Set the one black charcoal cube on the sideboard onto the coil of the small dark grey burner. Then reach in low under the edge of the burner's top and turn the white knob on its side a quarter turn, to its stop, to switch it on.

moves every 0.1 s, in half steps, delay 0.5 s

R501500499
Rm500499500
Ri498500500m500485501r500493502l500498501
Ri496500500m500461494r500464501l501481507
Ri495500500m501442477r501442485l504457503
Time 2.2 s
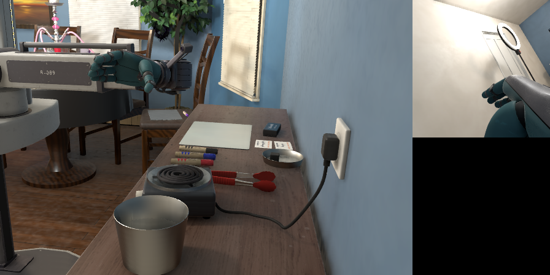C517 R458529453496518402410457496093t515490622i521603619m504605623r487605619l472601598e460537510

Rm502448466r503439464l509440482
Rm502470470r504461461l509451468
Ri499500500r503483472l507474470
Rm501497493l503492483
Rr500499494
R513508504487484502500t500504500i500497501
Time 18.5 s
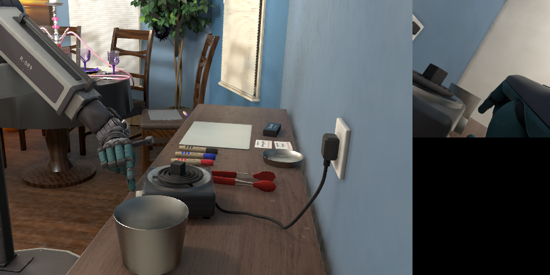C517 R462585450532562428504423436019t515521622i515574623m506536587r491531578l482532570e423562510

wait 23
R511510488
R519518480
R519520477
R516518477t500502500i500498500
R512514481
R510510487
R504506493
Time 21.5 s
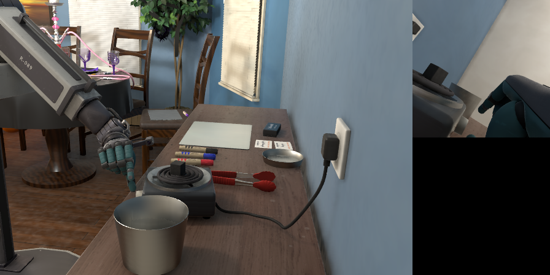C517 R463586448532562428504423436019t515521622i515574623m506536587r491531578l482532570e425563508

hold
hold
Rt500501500i500494499
Rt500504500i501491499
Ri500493499
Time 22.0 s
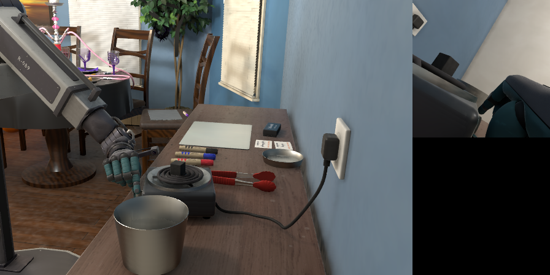C517 R467590443532562428504423436016t515523622i515572623m506536587r491531578l482532570e428567504

Rt500504500i499500500
Rt499504500i499504500
Rt500504500
Rt500504499i500497500m500500499
Rt501509497i502489499m500498496r500499496l501499497
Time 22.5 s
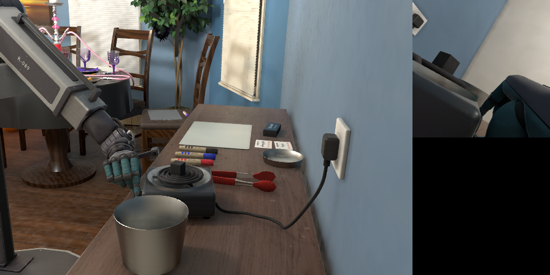C517 R466590443532562428504423436010t515526622i516566623m506536587r491531578l482532570e428567504

Rt501514495i502484497l502499496
Ri502487497m500498496r500499496
R503500500503500500500t501516495i502485497m500498496r500499496l502500496
R503500497513502501500m500498496r500499496l501499496
R501498496524500501500m500499496r500499496l501499496
R501498496528500502500t502516495m500499496r500499496l501499496
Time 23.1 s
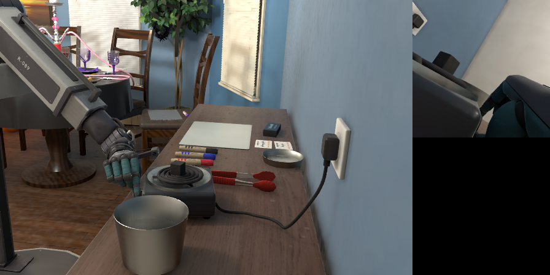C517 R466590443532562428504423436006t515529622i515565623m506535584r491531576l482532567e428567505

R503498494530500504500m500499496r500499496l501500497
R501498496531500502500m500499496r500499496l500500497
R501498496531500502500m500499496r500499496
R504498496531500502500
R503498494530500501500m500500497r500500496l500501499
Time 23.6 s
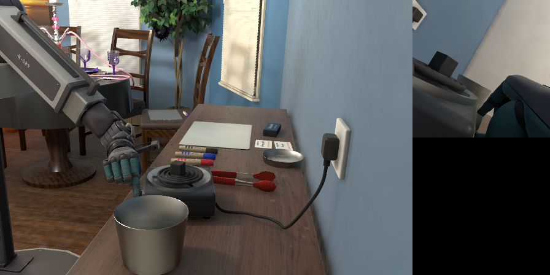C517 R467590443531572438504434425005t515529622i515564623m507533578r492529571l484530561e428560503

R501500496528500502500
R503500494530500504500
R504498496531500502500m500501498r500501497
R504500496530500501500
R503500494530500501500
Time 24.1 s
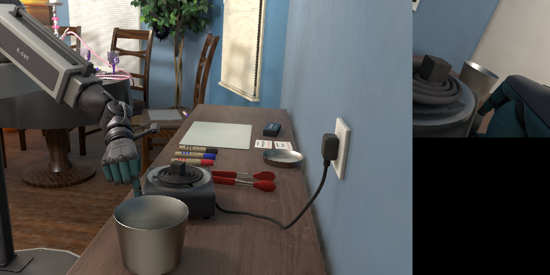C517 R466590442530587462505459409004t515529622i515565623m507532573r492528566l483530558e427548497

R501500496530500501500
R501500496530500498500
R501500496531500496500
R501502496531500496500
R501502496530500495500
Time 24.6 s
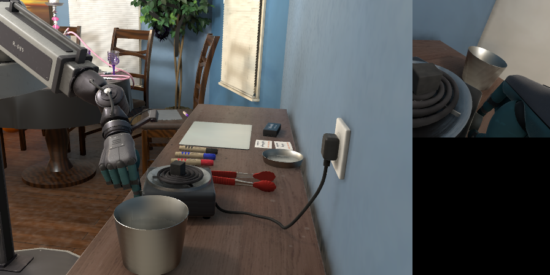C517 R466590442529595488505486401005t515529622i515564623m507533571r492529564l483531557e428539488

R501502496530500492500
R501502496531502491500
R501502496531504491500
R501502496531504491500
R501502499532506489500
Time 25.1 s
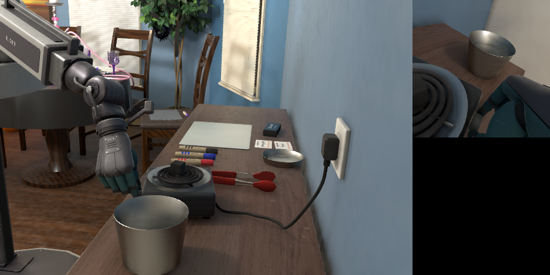C517 R466590441532594515505514401005t515529622i515565623m507533571r492529564l483531557e427534477

R501504499531506488500
R500504497531508485500t504516495m500500499
R500504497532510486500
R500504497532512486500
R500504497531512485500
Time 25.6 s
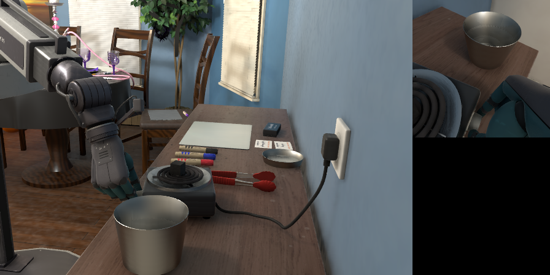C517 R466590441541582540505542409005t514529622i515565623m507533571r492529564l483531557e425533464

R499504499529514487500
R499504499528516488500
R500502500518510492500
hold
hold
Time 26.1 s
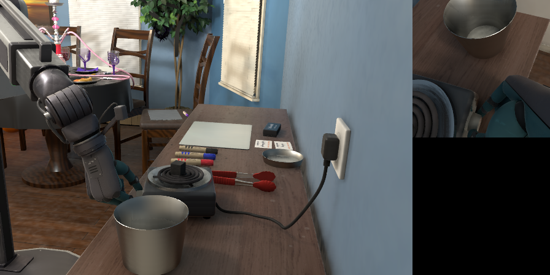C517 R466591441556560557505566425005t515529622i515565623m507533570r492529564l483531557e419537454

R501500501500500500500t503513496i501490498r500500499
Rt501504499i500497500l501500500
Rt500499500i500501500r499500500l499500500
Rr499500500l499500500
R503500500t500499500r500500499l500500501
Rt500499500i500501500r501500500l501500500
Rt500497500i499503500
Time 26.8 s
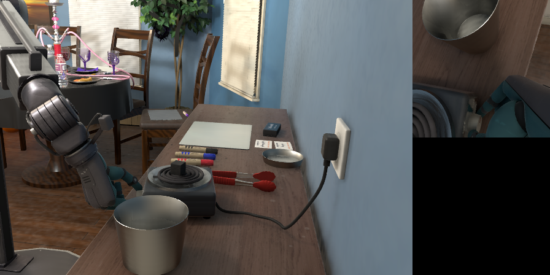C517 R466591441563549560504575434007t514527622i515566623m507533570r492529564l482531556e417540450

Rt501494500i500507500m500500504r500500503l500500502
Ri500508500m500501506r499499506l500499506
Ri500505500m500502511r499501509l500500510
Rm500501505r499502508l500500506
Rm500500507r500501505l501500505
Rm500501506r500501503l500502506
Rr500501503l500501502
R500498500l500501503
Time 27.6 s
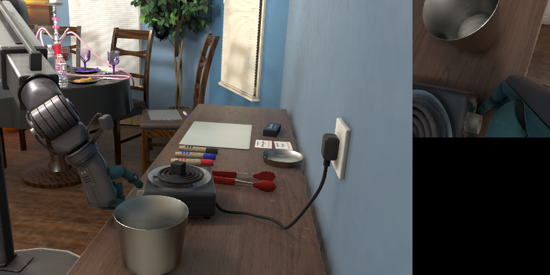C517 R466591441563549560504576435018t515521622i515574623m507534576r492528570l482530562e417540450

R490492493m499501502r500501501l500501502
R477486484t500499500i500501500m499501502
R460476475494500500500t500496500i500504500l500501502
R446468470487500499500t500492500i500508500
R433462472480500498500t500490500i500510500l500500501
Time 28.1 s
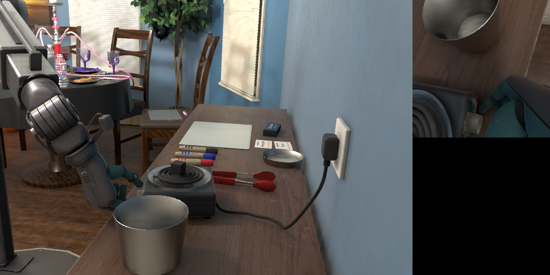C517 R466590441563549560504576435019t515521622i515574623m507535585r492531577l482532568e417540450

R429462476474500498500t500488500i500511499
R436468483476500499500t500488500i500511499
R450476488479500499500t500488500i500511498
R473488494t500489500i500511498
R494496497496500502500t500489499i500510497
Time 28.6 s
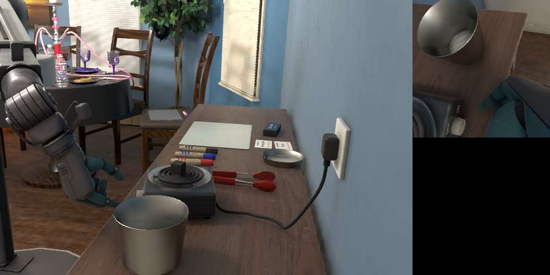C517 R453583434564554555504569428030t515514622i515582623m506536587r492532578l482532570e405533449

Rt500490500i500508498
R503500500500500500500
hold
hold
hold
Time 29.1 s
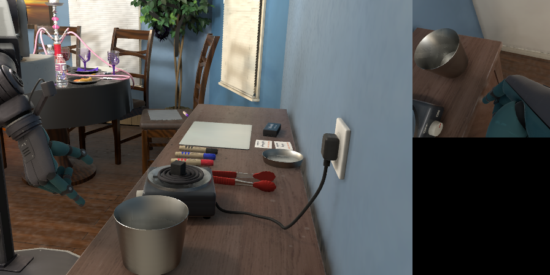C517 R442578431564561546505557418056t515496622i515598620m506536587r492532578l482532570e395528453

hold
hold
hold
hold
hold
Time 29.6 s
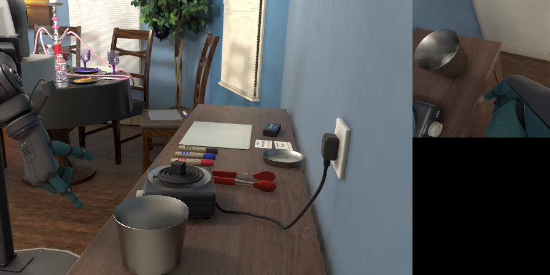C517 R442578431564561546505557418065t515489622i515603619m506536587r492532578l482532570e395528453

hold
hold
hold
hold
hold
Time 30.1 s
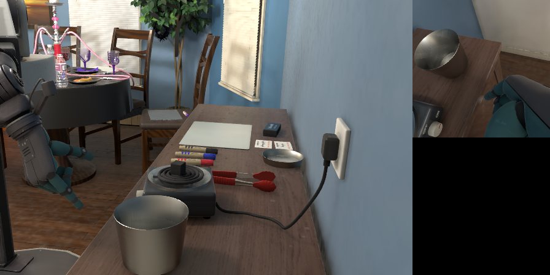C517 R442578431564561546505557418065t515490622i515603619m506536587r492532578l482532570e395528453

done
